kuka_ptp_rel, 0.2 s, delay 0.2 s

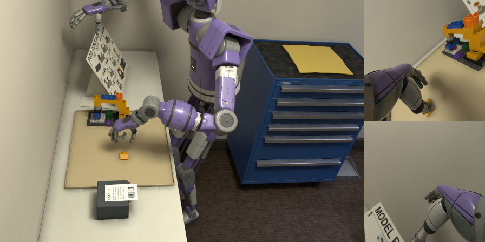R joints 0 113 18 132 47 -46 79, 476 -275 1206, 39 1 -92, 92 0 39, 96, tips 15 -12 123, 21 106 124, 4 106 125, -13 107 122. L joints 36 47 -26 108 52 -66 1, 473 215 938, 0 0 -100, -86 51 0, 45, tips 15 -17 124, 24 -77 125, 6 -77 125, -10 -40 66. Torso joints 509. Base. Camera 905 1318 1990, -42 -66 -62, -88 46 11

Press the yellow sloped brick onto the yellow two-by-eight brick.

L: PTP_REL {A1 -1.17, A2 -0.46, A3 0.35, A4 -1.32, A5 -1.77, A6 1.33, A7 1.54}
L: GRIP(45.4)
